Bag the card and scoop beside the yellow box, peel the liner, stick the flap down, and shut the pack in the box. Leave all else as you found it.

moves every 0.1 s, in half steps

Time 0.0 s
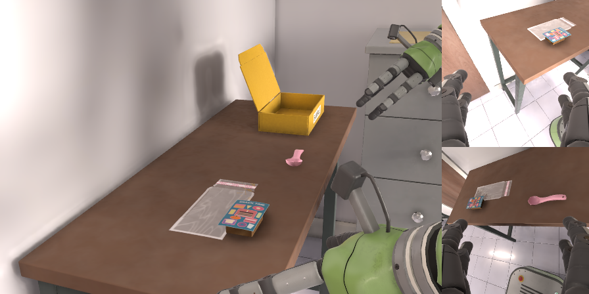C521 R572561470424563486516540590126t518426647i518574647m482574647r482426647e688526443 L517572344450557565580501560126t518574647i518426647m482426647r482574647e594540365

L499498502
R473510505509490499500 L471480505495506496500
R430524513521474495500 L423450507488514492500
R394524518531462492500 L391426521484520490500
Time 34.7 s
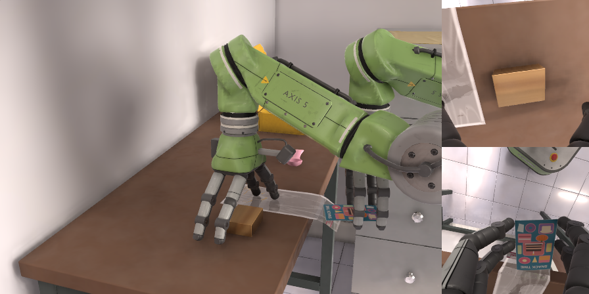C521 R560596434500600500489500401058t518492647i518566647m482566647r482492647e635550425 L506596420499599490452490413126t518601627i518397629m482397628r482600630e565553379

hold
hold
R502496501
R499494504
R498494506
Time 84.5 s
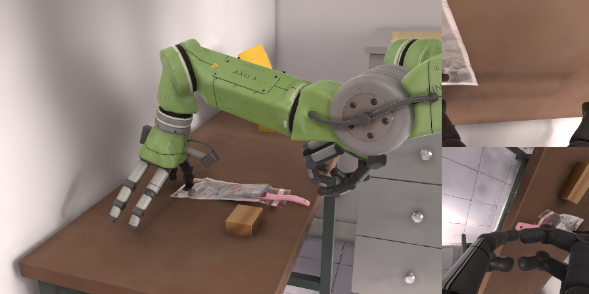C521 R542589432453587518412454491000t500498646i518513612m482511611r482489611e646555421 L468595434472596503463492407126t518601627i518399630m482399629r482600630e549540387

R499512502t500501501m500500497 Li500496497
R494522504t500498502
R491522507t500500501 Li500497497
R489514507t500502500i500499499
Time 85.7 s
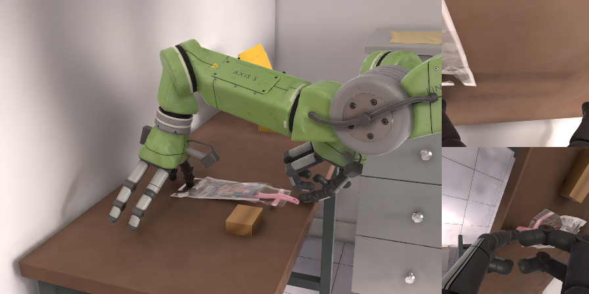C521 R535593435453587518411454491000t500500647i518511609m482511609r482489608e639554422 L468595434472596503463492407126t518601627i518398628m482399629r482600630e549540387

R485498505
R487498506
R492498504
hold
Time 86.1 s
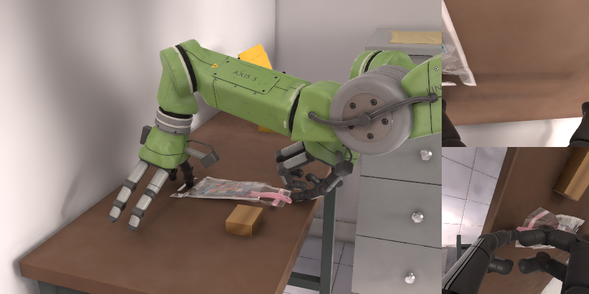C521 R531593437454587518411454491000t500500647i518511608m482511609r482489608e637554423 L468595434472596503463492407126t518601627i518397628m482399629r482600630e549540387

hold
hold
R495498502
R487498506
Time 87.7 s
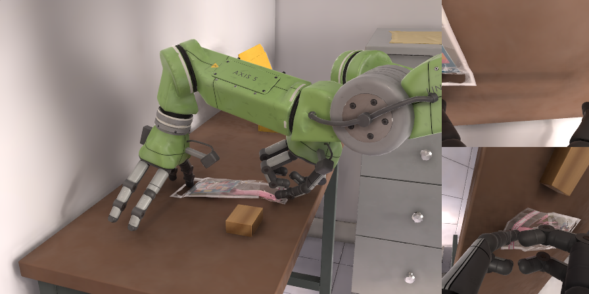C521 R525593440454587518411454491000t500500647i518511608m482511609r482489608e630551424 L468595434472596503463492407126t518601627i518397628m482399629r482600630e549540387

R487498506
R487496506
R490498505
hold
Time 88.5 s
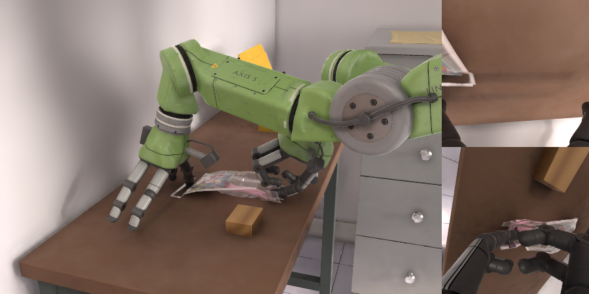C521 R522593441453587518412454491000t501500646i518511608m482511609r482489608e627550424 L468595434472596503463492407126t518601627i518397628m482399629r482600630e549540387

hold
L497498501
L493498502
L489498502
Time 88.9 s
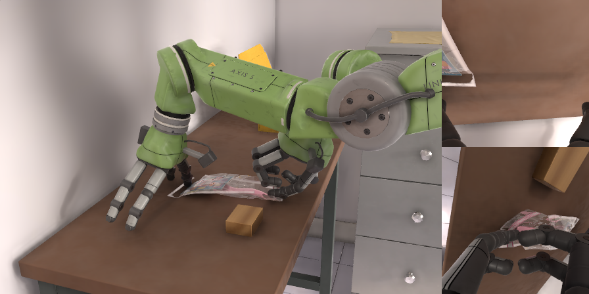C521 R522593441453587518412454491000t501500646i518511608m482511609r482489608e627550424 L467595434472596503463492407126t518601627i518397628m482399629r482600630e548538388

Rt499500500 L490496503
L495494502
L499490502
L500488500i500500499
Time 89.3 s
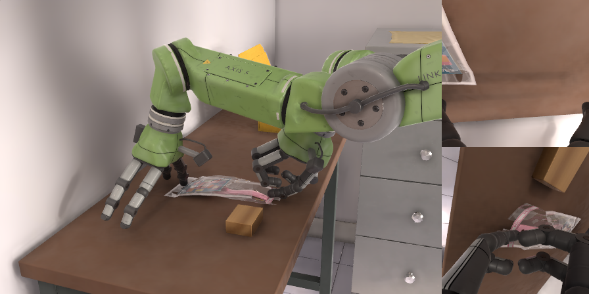C521 R521593441453587518412454491000t500500646i518511608m482511609r482489608e627550424 L465594435472596502463491407126t518601627i518398629m482399629r482600630e547536389

L503484499i500500499
L507472487i500499499
L510458478i500497498
L514454471
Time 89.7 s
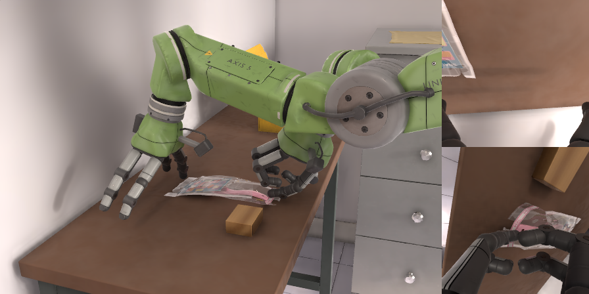C521 R521593441453587518412454491000t500500646i518511608m482511609r482489608e627550424 L466589433471596503463491407126t518601627i518399630m482399629r482600630e547537387

L520458467
L532470458500502500500
L545482450500506500500
L556492443498508499500
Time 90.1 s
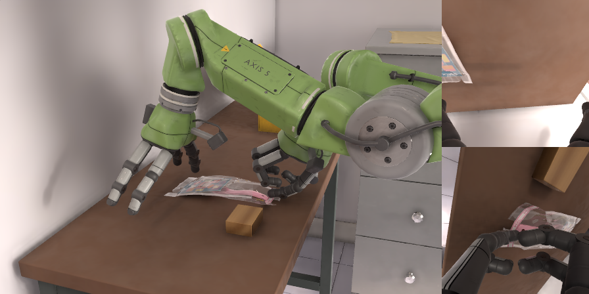C521 R521593441453587518412454491000t500500646i518511608m482511609r482489608e627550424 L473583423471596504461492408126t518601627i518398628m482399629r482600630e552545382

L560496438498508499500
L563498437499508497500
L559500442499508497500
L538500465
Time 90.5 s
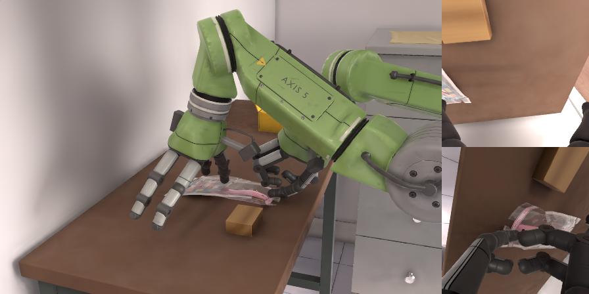C521 R522593441453587518412454491000t500500646i518511608m482511609r482489608e627550424 L484582412471596505456491411126t518601627i518398628m482399629r482600630e562555373

hold
L503500499
hold
L503498499500500500500
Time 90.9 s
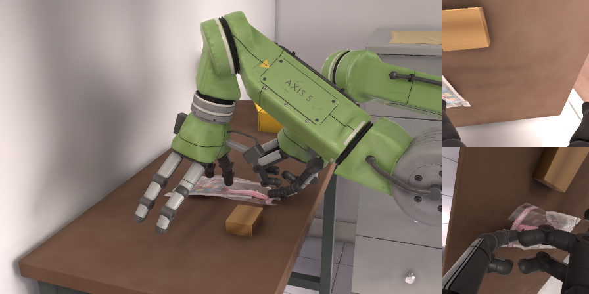C521 R521593441453587518412454491000t500500646i518511608m482511609r482489608e627550424 L485583410472596505455491411126t518601627i518398628m482399629r482600630e563556372

hold
R503498499492502504500 L513500500496502492500
R504500501480502508500 L528504499488504481500
R502500505471504511500 L541506498480508472500
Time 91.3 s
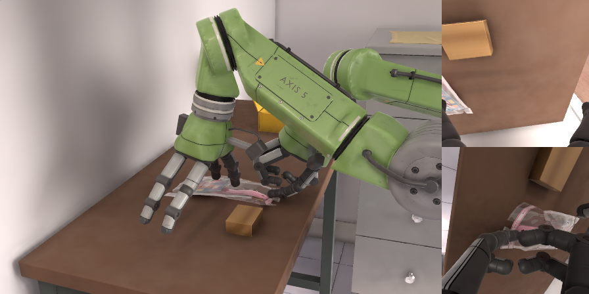C521 R521593441451586511413451496000t500500646i518511608m482511609r482489608e628551425 L489583409480598500453490412126t518601627i518398628m482399629r482600630e562554373

R504500506466504513500 L546506497478510467500
R503498503473504512500 L543508498480508467500
R504498501485502505500 L538512501482506472500
Re499500504 L531514502488504481500e496462511
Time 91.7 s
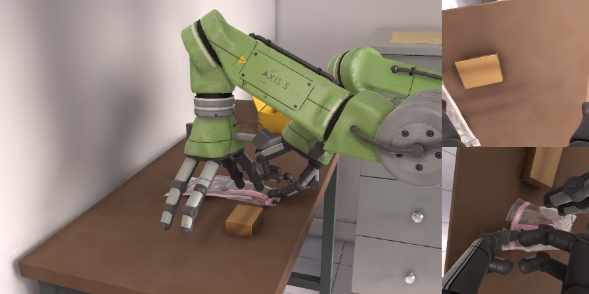C521 R521593441446584499416446507000t500500646i518511608m482511609r482489608e631552428 L498586409501599487446489417126t518601627i518398628m482399629r482600630e560545376

Re497502501 L523518506e504480506
L516520508
L514524507
L510518508
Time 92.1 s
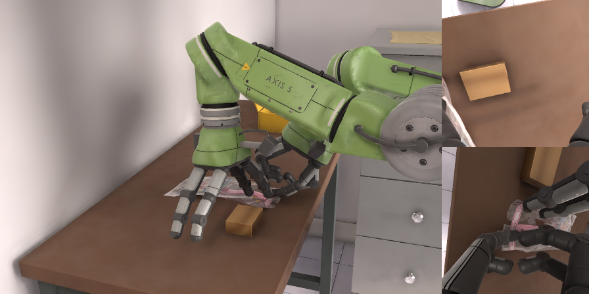C521 R521593441446584499416446507000t500500646i518511608m482511609r482489608e631552428 L501590411503599486445489417126t518601627i518398628m482399629r482600630e561544377

L507516505
L502512501
L503512499
L503512499
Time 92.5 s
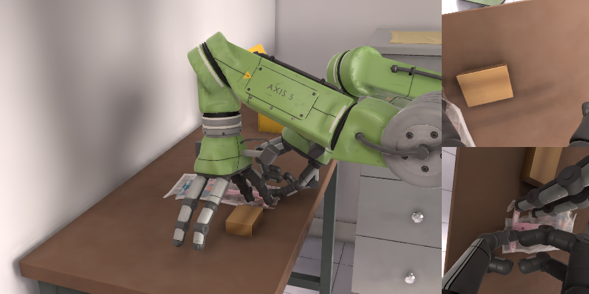C521 R521593441446584499416446507000t500500646i518511608m482511609r482489608e631552428 L501594411503599486445489417126t518601627i518398628m482399629r482600630e562546377

L504512501
L504510501
hold
hold
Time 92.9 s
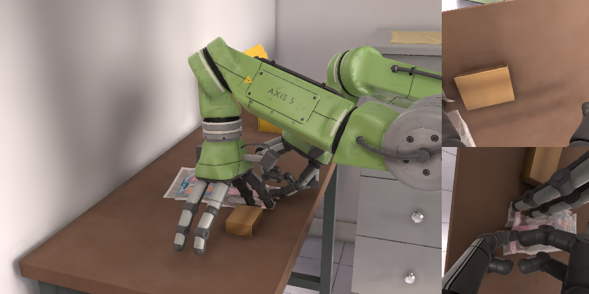C521 R522593441446584499416446506000t500500646i518511608m482511609r482489608e631552428 L501595411503599486445490417126t518601627i518398628m482399629r482600630e562547377

hold
Lm500498499
hold
R497498503
R494498506
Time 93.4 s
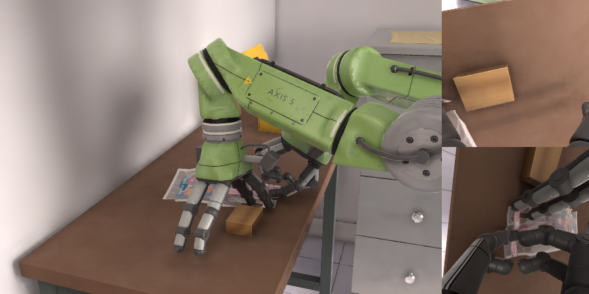C521 R521593441446584499416446507000t500500646i518511608m482511609r482489608e630552428 L501595411503599486445490417126t518601627i518398628m482396627r482600630e562547377

R491500507 Lm500502501
R491498507
R494498504 Lm500502501
R499498502 Lm500502501
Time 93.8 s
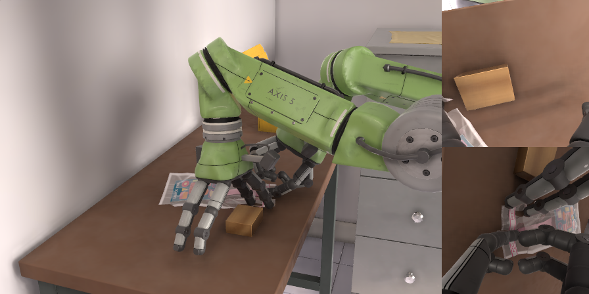C521 R519593443446584499416446507000t500500646i518511608m482511609r482489608e628551429 L501595411503599486445490417126t518601627i518398628m482397628r482600630e562547377

hold
hold
hold
Lm500499499
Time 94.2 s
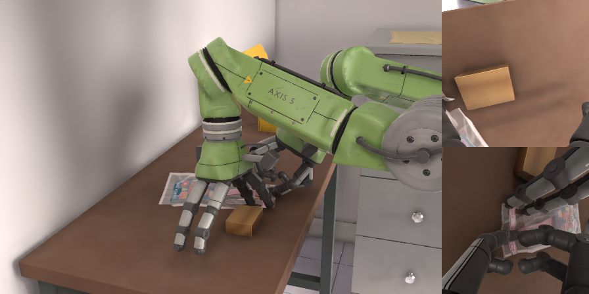C521 R519593443446584499416446507000t500500646i518511608m482511609r482489608e628551429 L501595411503599487445490417126t518601627i518398628m482399629r482600630e562547377

R503498499 L503496499
L503492499
R503496499 L503488499m500498499
L501484498m500498499
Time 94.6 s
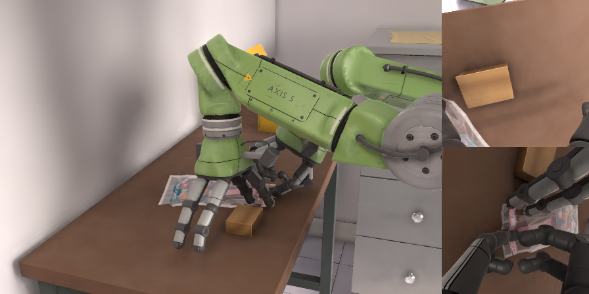C521 R519593442446584499416446507000t500500646i518511608m482511609r482489608e628551429 L501594411503599486445490417126t518601627i518398628m482397628r482600630e562547377

L496474494
L489464488
L486462485
L483466488500498500500
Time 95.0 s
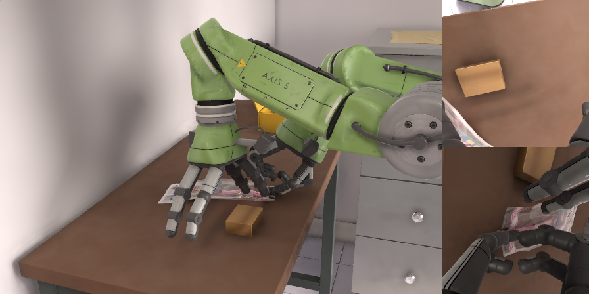C521 R519593442446584499416446507000t500500646i518511608m482511609r482489608e629551429 L499588409503599486445490417126t518601627i518398628m482397628r482600630e560543377

L468472493501490503500
L454480499501480503500
L443490505502472505500
L437496510502468507500
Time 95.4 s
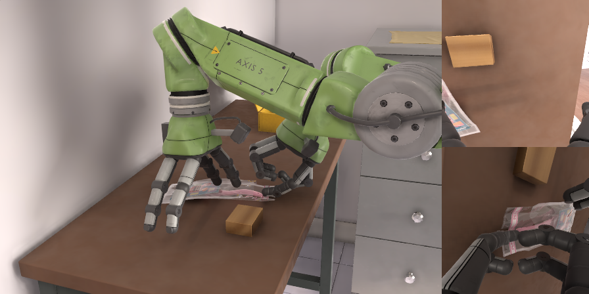C521 R519593442446584499416446507000t500500646i518511608m482511609r482489608e629551429 L488584409503599487459490409126t518601627i518398628m482397628r482600630e553537378

L433500510504466508500
L437498510504468508500
L462498506502480507500
hold
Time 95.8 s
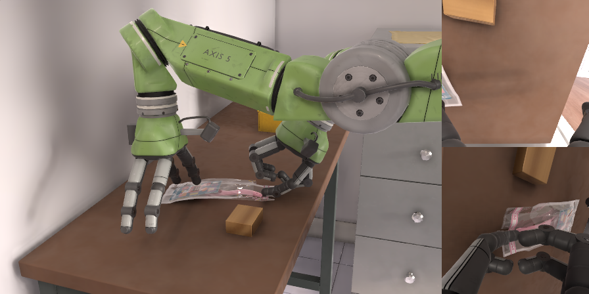C521 R519593442446584499416446507000t500500646i518511608m482511609r482489608e629551429 L477585411502599489476489403126t518601627i518398628m482397628r482600630e544530381

L502498501
hold
hold
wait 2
L504498501
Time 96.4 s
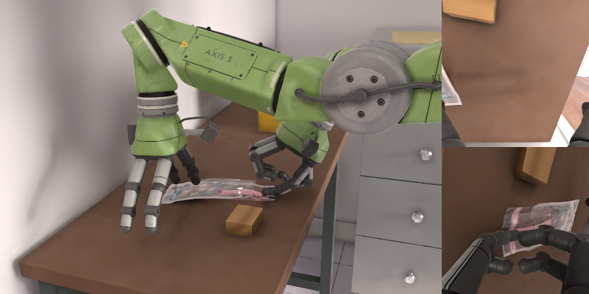C521 R519593442446584499416446507000t500500646i518511608m482511609r482489608e629551429 L477585411501599489476489403126t518601627i518398628m482397628r482600630e544531381

L504498501
hold
hold
L495518507501492503500
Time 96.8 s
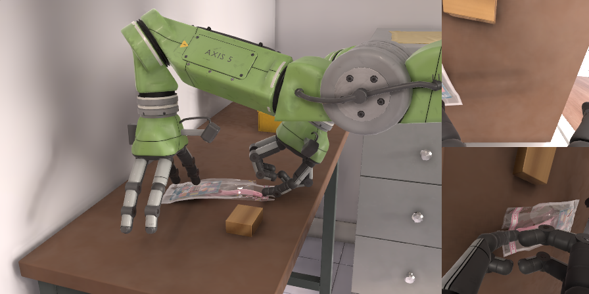C521 R519593442446584499416446507000t500500646i518511608m482511609r482489608e629551429 L477585411501599489477489403126t518601627i518398628m482397628r482600630e544531381

L487538512501486504500
L488542511501488504500
L494532506501494503500
L499522502
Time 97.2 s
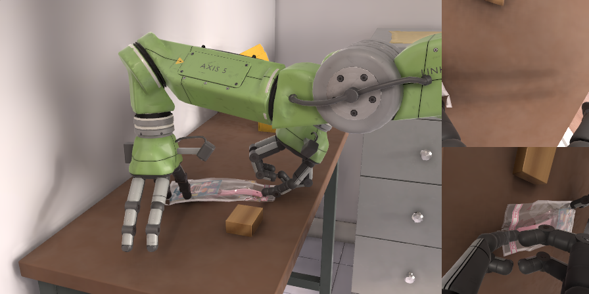C521 R519593442446584499416446507000t500500646i518511608m482511609r482489608e629551429 L474593413500599489484490402126t518601627i518398628m482397628r482600630e542531382

R504498499 L500514500
L503510499
L503508499
hold
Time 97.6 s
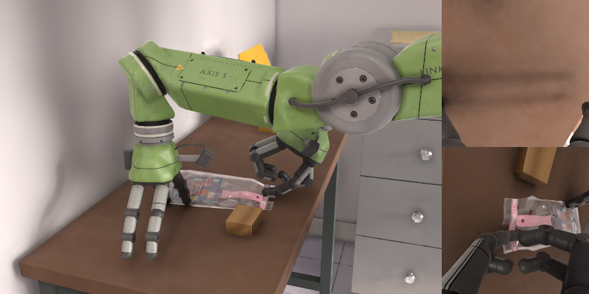C521 R519593442446584499416446506000t500500646i518511608m482511609r482489608e629551429 L474596413500599490484490402126t518601627i518397628m482397628r482600630e542531382

L504500499m500501500
L504500499
hold
R503498499
R509496493 Li500501501
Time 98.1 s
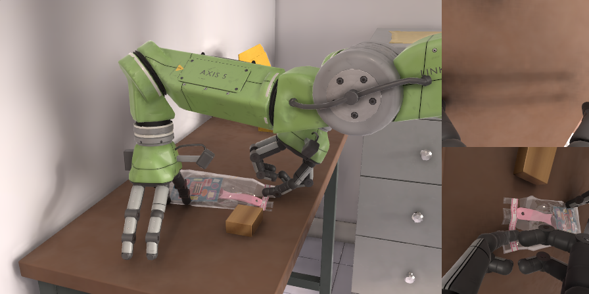C521 R519593442446584499416446507000t500500646i518511608m482511609r482489608e629551429 L474596413500600490484491402126t518601627i518397628m482398629r482600630e542531382

R514496484
R511498474
R501498468 Lm500499499
R494500470
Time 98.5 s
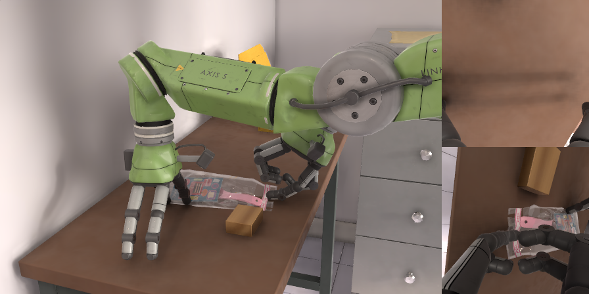C521 R521593438446584499416446507000t500500646i518511608m482511609r482489608e630552427 L474596413500600490484491402126t518601627i518397628m482399629r482600630e542531382

R492502476 Li500502501
R491500490 Lm500499499
R490498499
R490500505
